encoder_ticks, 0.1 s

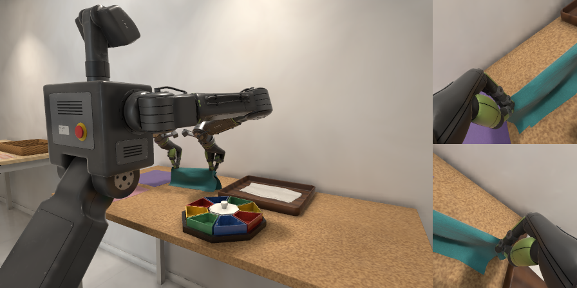R joints 97 30 -113 109 -135 64 -84, 518 -74 105, 6 5 -100, 100 1 6, 0, tips 14 51 120, 22 43 123, 6 58 125, -10 43 56, -22 42 51. L joints 40 31 -45 115 24 -89 53, 501 122 95, 5 -7 -100, -100 0 -5, 0, tips 17 -37 123, 23 -44 124, 6 -46 125, -10 -43 56, -22 -41 51. Torso joints 412. Base. Camera -447 -693 386, 84 52 -14, 53 -85 1
3147,2395,764,3288,515,2775,1087,0,14,51,120,22,43,123,6,58,125,-10,43,56,-22,42,51,2507,2402,1534,3356,2318,1031,2647,0,17,-37,123,23,-44,124,6,-46,125,-10,-43,56,-22,-41,51,412,0,0,2048

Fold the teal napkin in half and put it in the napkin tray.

3131,2385,760,3251,506,2753,1078,0,20,74,106,18,31,116,6,43,117,-11,43,56,-22,42,51,2513,2401,1520,3322,2315,1064,2645,0,20,-68,108,18,-31,116,4,-30,114,-10,-43,55,-21,-41,51,413,0,0,2048
